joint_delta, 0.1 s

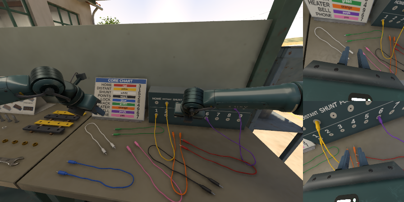R joints 113 26 -111 101 -112 71 88, 574 -104 165, 64 -9 -77, -13 -99 1, 26. L joints 131 71 -114 122 -95 67 42, 478 281 227, 60 -11 -79, -18 -98 1, 26. Torso joints 386. Base. Camera 121 11 466, 90 11 -43, 12 -99 0

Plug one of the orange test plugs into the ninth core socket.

R494500497504492498508500
